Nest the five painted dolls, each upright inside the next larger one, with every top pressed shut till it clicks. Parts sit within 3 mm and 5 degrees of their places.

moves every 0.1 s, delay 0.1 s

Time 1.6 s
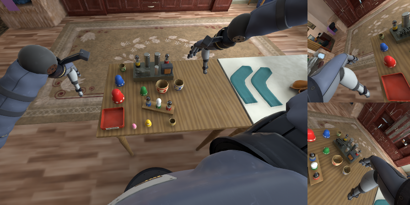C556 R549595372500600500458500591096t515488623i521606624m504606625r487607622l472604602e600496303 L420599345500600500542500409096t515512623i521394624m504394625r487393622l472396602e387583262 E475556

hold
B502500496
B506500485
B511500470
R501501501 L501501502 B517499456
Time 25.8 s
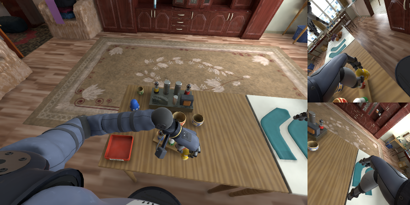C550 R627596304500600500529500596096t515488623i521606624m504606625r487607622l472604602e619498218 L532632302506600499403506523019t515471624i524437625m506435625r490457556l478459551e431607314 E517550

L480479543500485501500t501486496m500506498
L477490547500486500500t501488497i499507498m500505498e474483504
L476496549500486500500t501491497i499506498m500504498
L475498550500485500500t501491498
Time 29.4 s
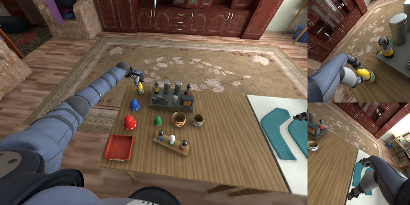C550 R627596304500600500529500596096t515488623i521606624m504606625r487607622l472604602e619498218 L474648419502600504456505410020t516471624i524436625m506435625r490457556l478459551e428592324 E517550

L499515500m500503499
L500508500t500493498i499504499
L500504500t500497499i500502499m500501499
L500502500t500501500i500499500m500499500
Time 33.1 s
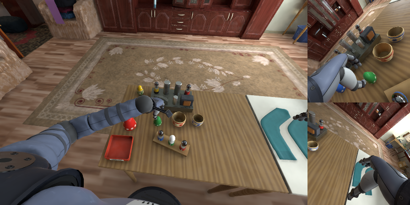C550 R627596304500600500529500596096t515488623i521606624m504606625r487607622l472604602e619498218 L505645357502600503456503410046t515484624i524423625m506423625r490459566l479461559e417607307 E517550

L499521499
L500525499
L500523500
L500518500t500497500i500502500m500502500
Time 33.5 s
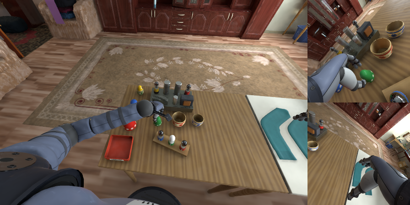C550 R627596304500600500529500596096t515488623i521606624m504606625r487607622l472604602e619498218 L505653357501600503456503410046t515484624i524423625m506423625r490459566l479461559e418610305 E517550

L500512500t500495500i500505500m500504500
L500508500t500495500m500504500
L500506500t500495500i500505500m500504500
Lt500496500i500505500m500504500
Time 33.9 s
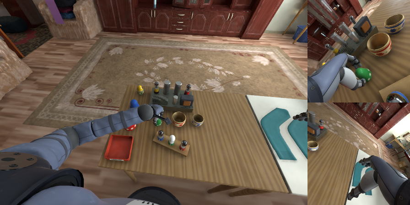C550 R627596304500600500529500596096t515488623i521606624m504606625r487607622l472604602e619498218 L505659357501600503456503410038t515480624i524427625m506426625r490459566l479461559e418611303 E517550

L499501500t500496500i500505500m500504500
Lt500499500i500505500m500504500
Lt500497499i499501500m500501500
Lt501489498i499504499m500503499r500500498l500500499
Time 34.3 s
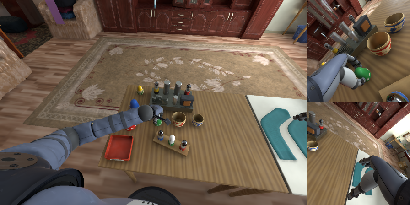C550 R627596304500600500529500596096t515488623i521606624m504606625r487607622l472604602e619498218 L505660357501600503456503410032t515478625i524431626m506430625r490459566l479461559e418612303 E517550

L500500500t501481496i499506498m500506498r500500497l500500497
L500493500t501481495i499508497m499508497r500500497
L500484500t501481495i499510498m499510497r500500497l501500497
L498474504r500500497e496490510
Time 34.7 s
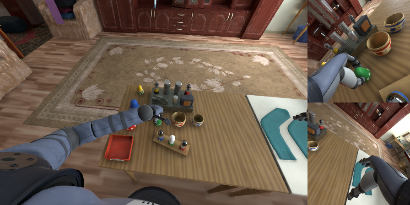C550 R627596304500600500529500596096t515488623i521606624m504606625r487607622l472604602e619498218 L505659357501600503456503410029t515475624i524431625m506430625r490460563l479461557e418611303 E517550

L496467509r500500497l501499498
L492461518r500500497l500500498
L488458526
L484458532r500499497l500500498
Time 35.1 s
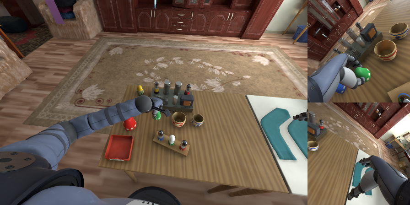C550 R627596304500600500529500596096t515488623i521606624m504606625r487607622l472604602e619498218 L503645361501600503456503410029t515475624i524432626m506430625r490460560l479460554e416606308 E517550

L483460535
L481469539
L479481544r500499499l500499499
L477492548
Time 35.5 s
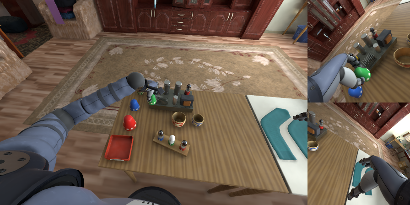C550 R627596304500600500529500596096t515488623i521606624m504606625r487607622l472604602e619498218 L496629376501600503456503410029t515475624i524432626m506430625r490459557l479460552e415597315 E517550

L476498550
L476504550r499499499l500499499
L476510548
L478514545
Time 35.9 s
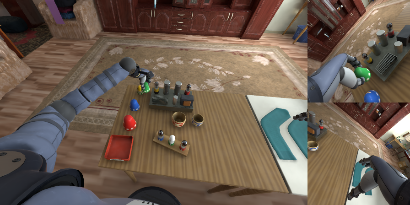C550 R627596304500600500529500596096t515488623i521606624m504606625r487607622l472604602e619498218 L485627397501600502456502410029t515475624i524432626m506430625r490458556l478459551e416592320 E517550

L480515541
L484513534
L487511526
L493507515
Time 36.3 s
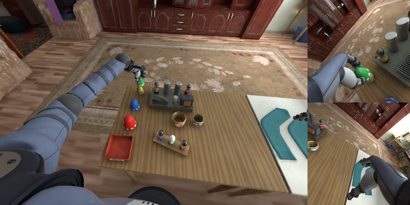C550 R627596304500600500529500596096t515488623i521606624m504606625r487607622l472604602e619498218 L476633415501600502456502410029t515475624i524432626m506430625r490457556l478458551e423589324 E517550

hold
L500500500
hold
L500501500
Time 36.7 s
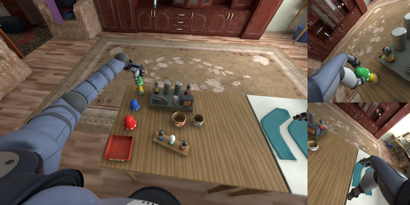C550 R627596304500600500529500596096t515488623i521606624m504606625r487607622l472604602e619498218 L475635419501600503456503410029t515475624i524432626m506430625r490457556l478458551e426588326 E517550

L500508500
L500517499
L500523499
L500526499
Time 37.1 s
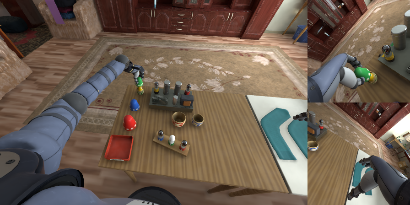C550 R627596304500600500529500596096t515488623i521606624m504606625r487607622l472604602e619498218 L475638419501600503456503410029t515475624i524432626m506430625r490457556l478458551e427590325 E517550

L500523500e505504499
L500516500
L500510500
L500508499
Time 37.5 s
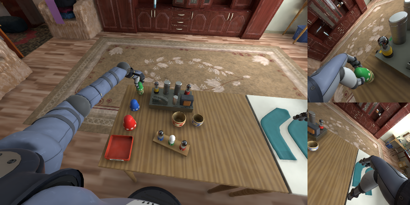C550 R627596304500600500529500596096t515488623i521606624m504606625r487607622l472604602e619498218 L475648419501600503456503410029t515475624i524432626m506430625r490457556l478458551e429592325 E517550

L500506500i498510497r500499500
L500505500
L500507500
L500508500
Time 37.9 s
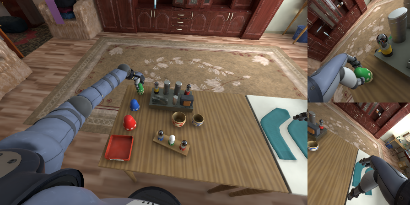C550 R627596304500600500529500596096t515488623i521606624m504606625r487607622l472604602e619498218 L475650419501600503456503410029t515475624i523432625m506431625r490457556l478458551e430592325 E517550

L499508500
hold
L499507499
hold
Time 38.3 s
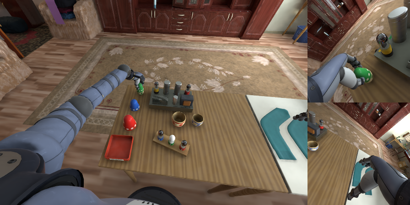C550 R627596304500600500529500596096t515488623i521606624m504606625r487607622l472604602e619498219 L475651420501600503456504410029t515476624i523433625m506431625r490457556l478458551e430592325 E517550

L499506499
L499497499
L499485499
L502472499500502500500
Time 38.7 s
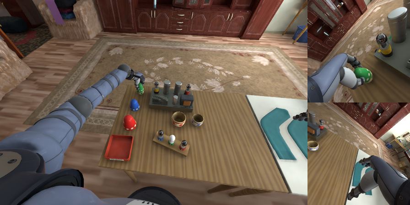C550 R627596304500600500529500596096t515488623i521606624m504606625r487607622l472604602e619498218 L475650419501600503456503410029t515476624i523433625m506431625r490457556l478458551e430592325 E517550

L505463497500504500500
L510458492500505500500
L516454489500506500500
L518454487499506500500
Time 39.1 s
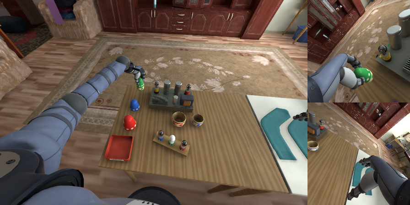C550 R627596304500600500529500596096t515488623i521606624m504606625r487607622l472604602e619498218 L477636417501600503452503412029t515476624i523433625m506431625r490457556l478458551e426589325 E517550

L520454486499505500500
L523457484500505500500e499485507
L527460482500506499500
L532473477499506499500
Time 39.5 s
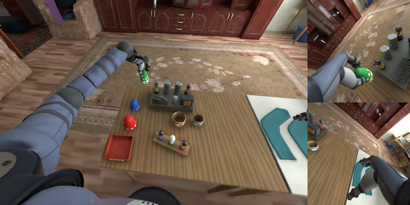C550 R627596304500600500529500596096t515488623i521606624m504606625r487607622l472604602e619498218 L486616411501600503445503416029t515476624i523433625m506431625r490457556l478458551e424583328 E517550

L539487473499505500500
L542496471500505500500
L543500470500506500500
L542504470500506500500
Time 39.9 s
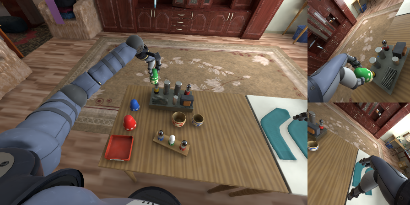C550 R627596304500600500529500596096t515488623i521606624m504606625r487607622l472604602e619498218 L502608400502600503439503421029t515476624i523433625m506431625r490457556l478458551e428583329 E517550

L542507470499505500500
L542509471499505500500
L542509471500505500500
L541509470500506500500e522505500
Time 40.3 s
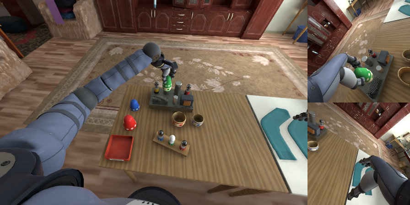C550 R627596304500600500529500596096t515488623i521606624m504606625r487607622l472604602e619498218 L521611387502600502432503426029t515476624i523433625m506431625r490457556l478458551e437587329 E517550

L541509470500506500500
L542509471500505499500
L542510471500505499500
L541511471500505500500
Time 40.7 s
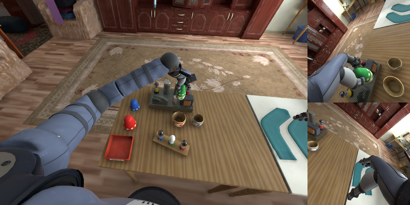C550 R627596304500600500529500596096t515488623i521606624m504606625r487607622l472604602e619498218 L539615374502600502426503432029t515476624i523433625m506431625r490457556l478458551e448589329 E517550

L540514471500505500500
L536518475500505500500
L531522478500506500500
L524522482500506500500
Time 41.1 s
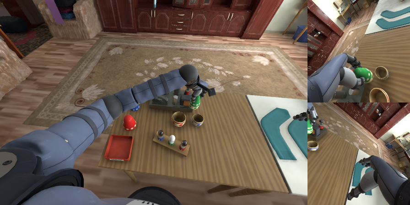C550 R627596304500600500529500596096t515488623i521606624m504606625r487607622l472604602e619498218 L556621362502600502421503438029t515476624i523433625m506431625r490457556l478458551e460592326 E517550

L518518486500505499500
L511511492500503499500
hold
hold
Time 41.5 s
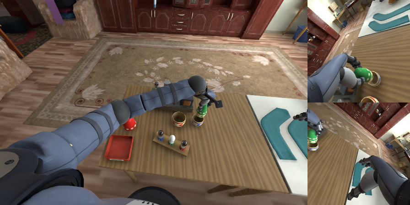C550 R627596304500600500529500596096t515488623i521606624m504606625r487607622l472604602e619498218 L565629356502600501417503444029t515476624i523433625m506431625r490457556l478458551e466595322 E517550

hold
hold
L499509500
L499519500
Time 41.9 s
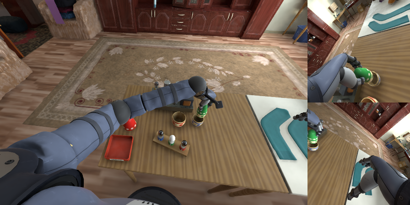C550 R627596304500600500529500596096t515488623i521606624m504606625r487607622l472604602e619498218 L565629356503600501417503444029t515476624i523433625m506431625r490457556l478458551e466595322 E517550

L499529499e498508495
L500533499
L500531500
L500524500
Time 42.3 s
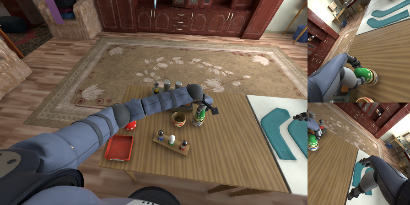C550 R627596304500600500529500596096t515488623i521606624m504606625r487607622l472604602e619498218 L564641356502600501417503444029t515476624i523433625m506431625r490457556l478458551e466599320 E517550

L500516500
L500509500t501485497i499507499m500507498
L499505500t500495499i500502499m500502499
Lt500501500i500499500m500499500
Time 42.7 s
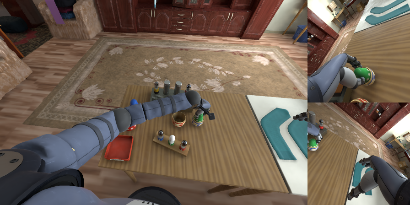C550 R627596304500600500529500596096t515488623i521606624m504606625r487607622l472604602e619498218 L565648356503600501417503444029t515476624i523432625m506431625r490457556l478458551e466601318 E517550

Lt500502500i500498500m500498500
Lt500503500i500497500m500497500
Lt500504500i500496500m500496500
L500500500t500505500i500494500m500495500r500502503l500502504
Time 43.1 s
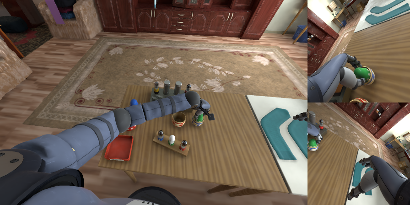C550 R627596304500600500529500596096t515488623i521606624m504606625r487607622l472604602e619498218 L565649356503600501417503444034t514479625i523430625m506428625r490457556l478458551e466601318 E517550

Lr500501503l500501503
Lt501502500r500502506l501502505
L500499500t501503500i500497500m501497500r500501504l501501503
L500493500t500506500i500494500m501494500
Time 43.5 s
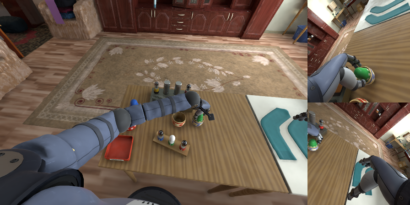C550 R627596304500600500529500596096t515488623i521606624m504606625r487607622l472604602e619498218 L565649356503600501417503444044t514483625i523424625m506424625r490458560l478460554e466601318 E517550

L500485500t500505500r500500502l500500502
L500477500i500496500m500497500r500500502
L498473500r500500502
L489474503500501500500r500500502l501500502
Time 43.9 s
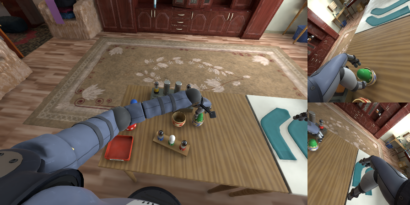C550 R627596304500600500529500596096t515488623i521606624m504606625r487607622l472604602e619498218 L565643356503600501417503444055t515488625i523418625m507418625r490459563l478461557e466600319 E517550

L478478507500502500500
L464486512500502501500
L453494515500503500500r500501501e458497508
L448499516499503500500e453497505
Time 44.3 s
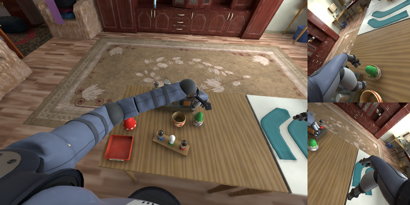C550 R627596304500600500529500596096t515488623i521606624m504606625r487607622l472604602e619498218 L555634359502600502416503446056t515489625i523418625m506418625r490459565l479461559e457598323 E517550

L448499516499502500500e455497502
L449499516499502500500e457496499
L449499516500502501500e458494498
L449499516500502501500
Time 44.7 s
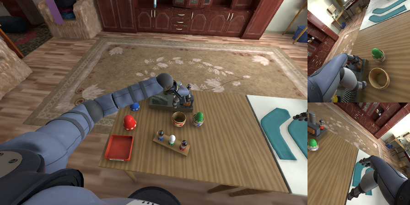C550 R627596304500600500529500596096t515488623i521606624m504606625r487607622l472604602e619498218 L533633366503600501414503449056t515489625i523418625m506418625r490460566l479461559e437596323 E517550

L449499516499503500500
L449499516499503500500
L448499517500502500500
L449500517500502500500
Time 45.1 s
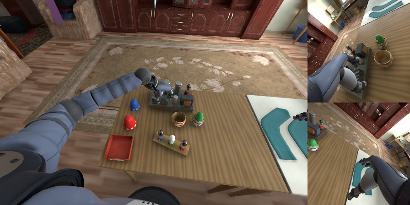C550 R627596304500600500529500596096t515488623i521606624m504606625r487607622l472604602e619498218 L511633373502600501412503452056t515489625i523418625m506418625r490460566l479461559e420593321 E517550

L449501516500502501500
L449501516500502501500
L450503516499502500500
L454509515499502500500
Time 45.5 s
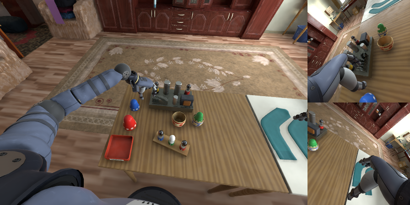C550 R627596304500600500529500596096t515488623i521606624m504606625r487607622l472604602e619498218 L488633380502600501411502455056t515489625i523418625m506418625r490460566l479461559e407589316 E517550

L460516513500503500500
L468517510
L476515507500502500500
L487508504
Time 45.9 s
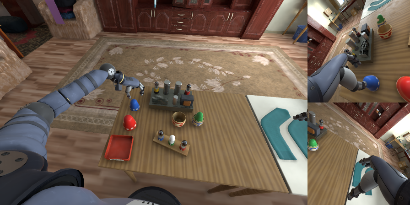C550 R627596304500600500529500596096t515488623i521606624m504606625r487607622l472604602e619498218 L471638386502600501409503458056t515489625i523418625m506418625r490460566l479461559e401588313 E517550

hold
L500500500500500501500
hold
L501501499
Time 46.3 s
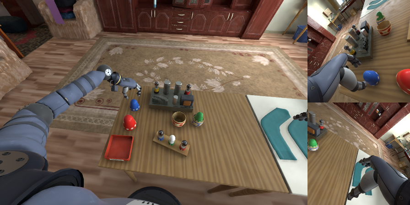C550 R627596304500600500529500596096t515488623i521606624m504606625r487607622l472604602e619498218 L467641387502600501409502459056t515489625i523418625m506418625r490460566l479461559e401588312 E517550

L501508499
L500517498
L500525499
L500528500e506508499
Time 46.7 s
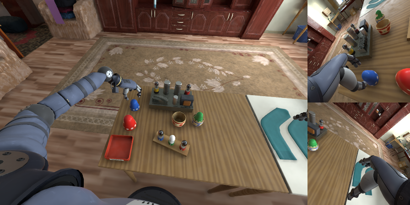C550 R627596304500600500529500596096t515488623i521606624m504606625r487607622l472604602e619498218 L467644386502600501409502459056t515489625i523418625m506418625r490460566l479461559e402590312 E517550

L500525500
L499518500t500496500i500504500m500504500
L500512499t500495500i500505500m500505500
L500508500t500495500i500505500m500505500
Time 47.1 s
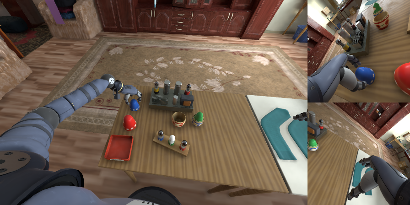C550 R627596304500600500529500596096t515488623i521606624m504606625r487607622l472604602e619498218 L467655386502600500409502459054t515488625i523419625m506419625r490460566l479461559e404593311 E517550

L500505500t500496500i500505500m500505500
L500503500t500496500i500505500m500505500
Lt500496500i500505500m500505500
Lt500499500i500501500m500501500
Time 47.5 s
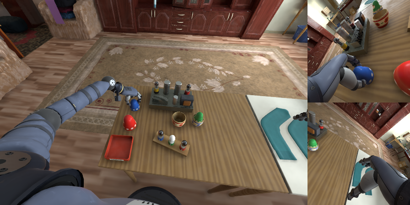C550 R627596304500600500529500596096t515488623i521606624m504606625r487607622l472604602e619498218 L467657386502600501409502459043t515483625i523425625m506425625r490460566l479461559e405594311 E517550

Lt501490498i500504499m500504499r500500499l500500499
Lt501480495i499508498m500508497r500500497l500500497
Lt502473493i499512497m499512496
Lt502475494r500500497l501499497
L500495500t502475493i499513497m500514496r500500497
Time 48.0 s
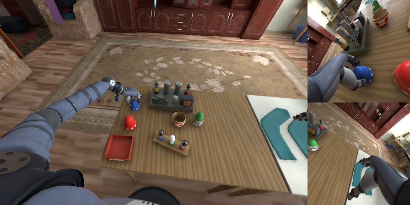C550 R627596304500600500529500596096t515488623i521606624m504606625r487607622l472604602e619498218 L467657386502600501409502459039t515480624i524427625m506426625r490460563l479461557e405594311 E517550

L500487500t502475494r500500497l501499498
L502477500r500500497l500500498
L505468498
L512460497t501474493i498512498r500499497l500500498
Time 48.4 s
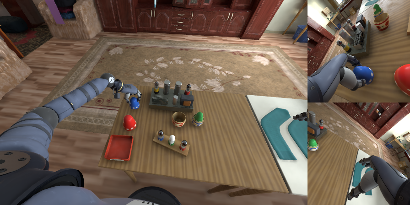C550 R627596304500600500529500596096t515488623i521606624m504606625r487607622l472604602e619498218 L468650386502600501409502459039t516481624i524427625m507427625r490460560l479460554e403592312 E517550

L519455495
L526455492
L530457490t502474493r500499499l500499499
L537467488e511491513
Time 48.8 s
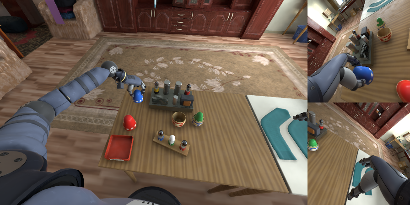C550 R627596304500600500529500596096t515488623i521606624m504606625r487607622l472604602e619498218 L477632383502600501409502459039t515481624i524428625m507426625r490459558l479460552e402587314 E517550

L545481486
L550493485r500499499l500499499
L551499484
L552500484
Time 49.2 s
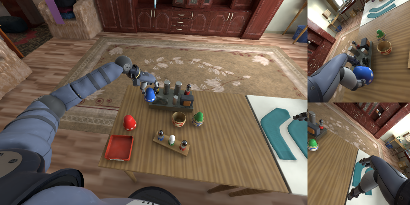C550 R627596304500600500529500596096t515488623i521606624m504606625r487607622l472604602e619498218 L496624377502600501409502459039t515481624i524427625m507426625r490458557l478458551e410586320 E517550

L552501483
L552500484
L551501484
L551501484
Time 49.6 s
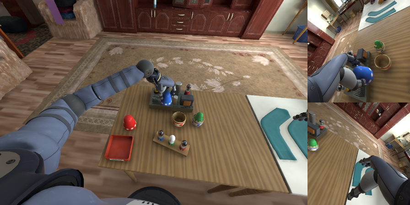C550 R627596304500600500529500596096t515488623i521606624m504606625r487607622l472604602e619498218 L519624370502600501409502459039t515481624i524427625m507426625r490458556l478458551e424590325 E517550

L551501483
L552501484e541500505
L552501484
L549501484
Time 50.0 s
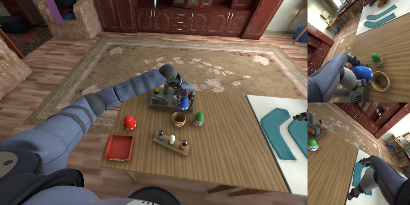C550 R627596304500600500529500596096t515488623i521606624m504606625r487607622l472604602e619498218 L542625363502600500409502459039t515481624i524427625m507426625r490458556l478458551e442591327 E517550

L546501485
L540501487
L532501490
L520501493t503474494i498513497r499499499
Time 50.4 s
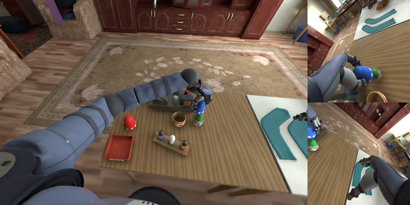C550 R627596304500600500529500596096t515488623i521606624m504606625r487607622l472604602e619498218 L561626357501600500409501459039t515481624i524427625m507426625r490458556l478458551e460591327 E517550

L508501497
L501500500
hold
hold
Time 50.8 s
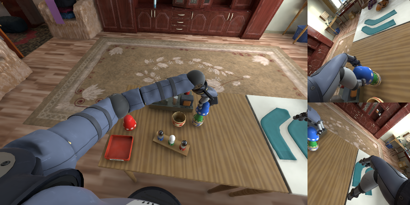C550 R627596304500600500529500596096t515488623i521606624m504606625r487607622l472604602e619498218 L565626356502600501409502459039t516481625i524427625m507427625r490457556l478458551e465590326 E517550

L499507499
L499515499
L499524500
L500528500
